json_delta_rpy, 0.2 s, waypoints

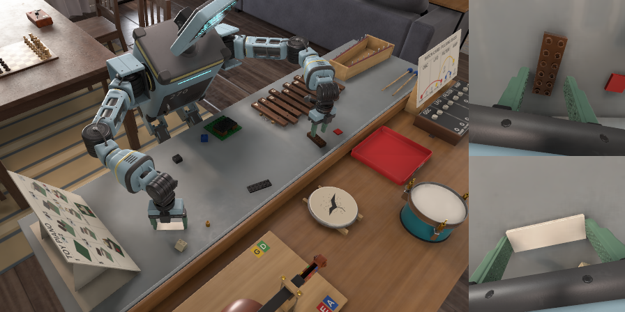R 624 -417 13, 1 0 -100, 60 80 1, 95. L 635 328 56, 0 0 -100, 14 99 0, 46. Base. Camera 1292 -659 1039, -55 44 -71, 62 79 0

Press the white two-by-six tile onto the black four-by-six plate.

{"right": {"position": {"x": -1.7, "y": 2.6, "z": 5.5}, "rotation": {"roll": 0.0, "pitch": 0.0, "yaw": 0.3}, "grip": 0.77}}
